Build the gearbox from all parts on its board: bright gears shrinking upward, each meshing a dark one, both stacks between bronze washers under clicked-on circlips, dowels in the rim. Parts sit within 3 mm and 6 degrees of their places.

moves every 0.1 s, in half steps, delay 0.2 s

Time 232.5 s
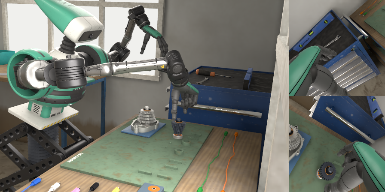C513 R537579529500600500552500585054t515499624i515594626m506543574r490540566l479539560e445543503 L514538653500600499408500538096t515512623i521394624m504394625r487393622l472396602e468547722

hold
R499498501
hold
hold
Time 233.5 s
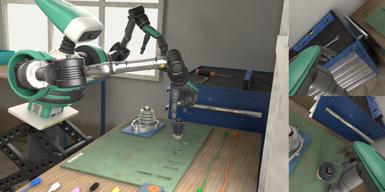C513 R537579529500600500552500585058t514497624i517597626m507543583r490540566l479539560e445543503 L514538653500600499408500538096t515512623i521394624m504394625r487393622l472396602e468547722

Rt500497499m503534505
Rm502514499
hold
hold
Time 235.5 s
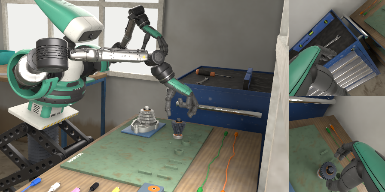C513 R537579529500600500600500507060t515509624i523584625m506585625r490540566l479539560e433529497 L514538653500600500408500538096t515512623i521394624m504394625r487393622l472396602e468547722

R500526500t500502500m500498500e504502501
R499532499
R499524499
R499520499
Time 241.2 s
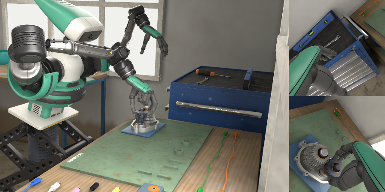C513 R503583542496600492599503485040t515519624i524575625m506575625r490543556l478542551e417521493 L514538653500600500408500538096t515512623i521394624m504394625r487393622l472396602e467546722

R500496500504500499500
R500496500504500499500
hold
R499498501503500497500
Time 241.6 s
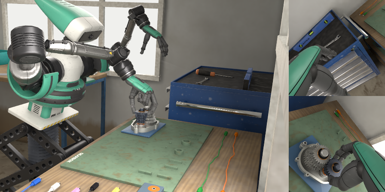C513 R503583542497600494599502485040t515519624i524575625m506575625r490543556l478542551e416522492 L514538653500600499408500538096t515512623i521394624m504394625r487393622l472396602e467546722

hold
hold
hold
hold
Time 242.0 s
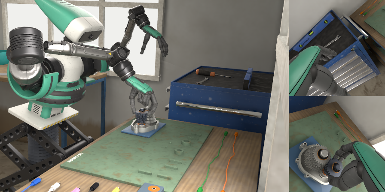C513 R503583542499600496599501486040t515519624i524575625m506575625r490543556l478542551e416523492 L514538653500600499408500538096t515512623i521394624m504394625r487393622l472396602e467546722

hold
R499496499501500499500
hold
R499498499
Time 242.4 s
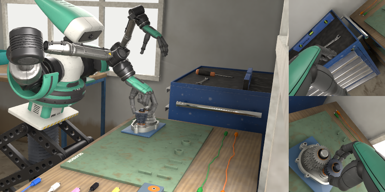C513 R503583543498600496599501486040t515519624i524575625m506575625r490543556l478542551e416523492 L514538653500600499408500538096t515512623i521394624m504394625r487393622l472396602e467546722

R497500500501500499500
hold
R500502500
R500502500
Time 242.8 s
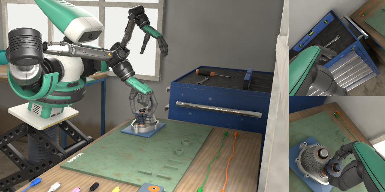C513 R503583542499600497599500486040t515520624i524575625m506575625r490543556l478542551e415524491 L514538653500600500408500538096t515512623i521394624m504394625r487393622l472396602e467546722

R500502500
Rt503531491
R499498501503500500500
hold
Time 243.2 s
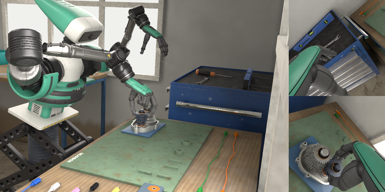C513 R503584542500600497599500486040t515519624i524575625m506575625r490543556l478542551e415524491 L514538653500600500408500538096t515512623i521394624m504394625r487393622l472396602e467546722

R500498500500500500500
hold
R500500500
R499504501
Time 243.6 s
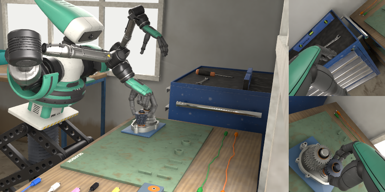C513 R503584542500600498599500486040t515519624i524575625m506575625r490543556l478542551e415524491 L514538653500600500408500538096t515512623i521394624m504394625r487393622l472396602e467546722

R497506500
R499508499
R500508500
hold
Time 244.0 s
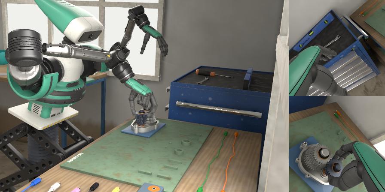C513 R503584542500600498599500486040t515519624i524575625m506575625r490543556l478542551e415524491 L513538653500600499408500538096t515512623i521394624m504394625r487393622l472396602e467546722

R499504499
R499500499
R500498500
R499494501
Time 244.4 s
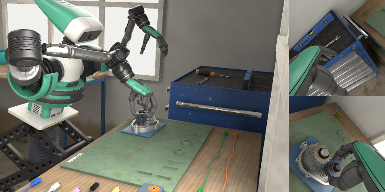C513 R503584542500600498599500486040t515519624i524575625m506575625r490543556l478542551e415524491 L513538653500600499408500538096t515512623i521394624m504394625r487393622l472396602e467546722

hold
R500492500
R500492500
hold
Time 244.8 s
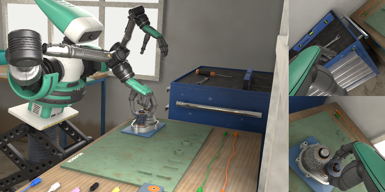C513 R503584542499600498599500486040t515519624i524575625m506575625r490543556l478542551e415524491 L514538653500600500408500538096t515512623i521394624m504394625r487393622l472396602e467546722

hold
hold
R500498500t505544482i498478494m500478492
R499502499t504536488i498482496m500482494e499496501
Rt501513498i499494499m500494499e499496501
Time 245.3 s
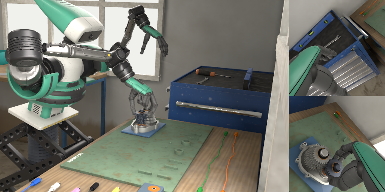C513 R503584542500600498599500486040t515519624i524575625m506575625r490543556l478542551e415524491 L514538653500600500408500538096t515512623i521394624m504394625r487393622l472396602e467546722

R499498501t500499500i499501500m500501500
Rt500499500i500501500m500501500
Rt500498500i500502500m500502500
Rt500498500i500502500m500502500
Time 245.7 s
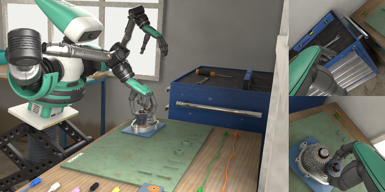C513 R503584542500600498599500486044t516517625i524576625m506576625r490543556l478542551e415524491 L514538653500600499408500538096t515512623i521394624m504394625r487393622l472396602e468546722

Rt500494500i500506500m500505500r500499501l500499501
Rm500505500r500500503l500498504
Ri500503500m500503500r500499504l500499503
Rt500499500r500497505l501499505
Rr500497504
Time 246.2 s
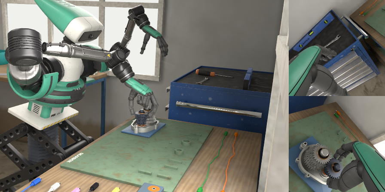C513 R503584542500600498599500486054t515512625i524582625m506581625r490542558l478540553e415524491 L514538653500600499408500538096t515512623i521394624m504394625r487393622l472396602e468546722

R500490500r500498503l501499504
R500480500503500500500t500501500r500500502l500500502
R501474499r500500502l500500502
R500476497503500500500
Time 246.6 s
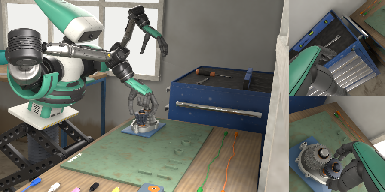C513 R503584542500600498599500486056t515511625i524582625m506582625r490539563l479539558e415524491 L514538653500600499408500538096t515512623i521394624m504394625r487393622l472396602e467546722

R500484497r500501501
Rr500501501
hold
Rt500503500i500497500m500497500
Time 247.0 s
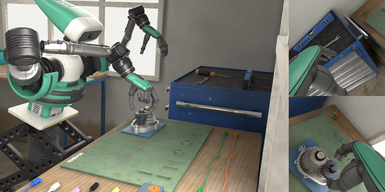C513 R503579542500600500599500486055t515512625i524582625m506582625r490540565l479539560e413523491 L514538653500600499408500538096t515512623i521394624m504394625r487393622l472396602e467546722

Rt500508500i500492500m500491500
Rt500512500i500488500m500488500
Rt500511500i500488500m500488500
Rt500510500i500493500m500495500
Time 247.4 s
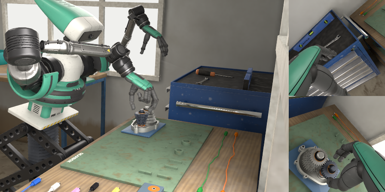C513 R503579542500600500599500486044t515517625i524577625m506576625r490540566l479539560e413523491 L514538653500600499408500538096t515512623i521394624m504394625r487393622l472396602e467546722

Rt499503500i500495500m500495500
Ri500499500m500499500
Rt500510497i499494499m500494498r500500499l500500499
R499500501t500502500i500499500m500499500r500500501l501500500
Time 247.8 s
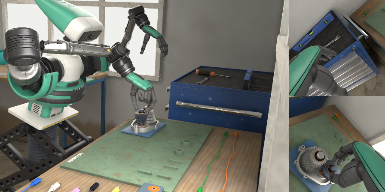C513 R503579542500600500599500486025t515527625i524566625m506567626r490540566l479539560e413523491 L514538653500600499408500538096t515512623i521394624m504394625r487393622l472396602e467546722

R500508500t501508498i499496499m500496499r500500499l500500499
R500514500t500497501i500501501m500501501r500500501l500500501
R500518500
R499514501
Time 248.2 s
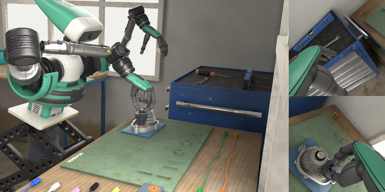C513 R503580542500600500599500486015t515533623i523563625m506563625r490540565l479539559e414524491 L514538653500600499408500538096t515512623i521394624m504394625r487393622l472396602e467546722

R499514501t500497501
R499520499l500500499
R499520499t500497501i501502500m500501500
Re500500500
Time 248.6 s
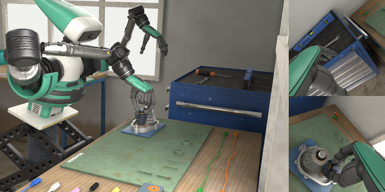C513 R504581542501600500599499485019t515530624i523563625m506564625r490540566l479539560e414524490 L513538653500600499408500538096t515512623i521394624m504394625r487393622l472396602e468546722

Rt500497501
Ri501503500m500502501
Rt500496501
R499524499m501502501
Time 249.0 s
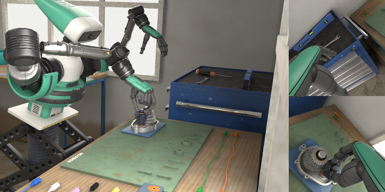C513 R503581542501600500599499485019t515530624i524564625m506564625r490540566l478539559e414524490 L513538653500600499408500538096t515512623i521394624m504394625r487393622l472396602e467546722

R499526499
R499530499t501496501i500503501
R499534499
Ri500503502m500503502
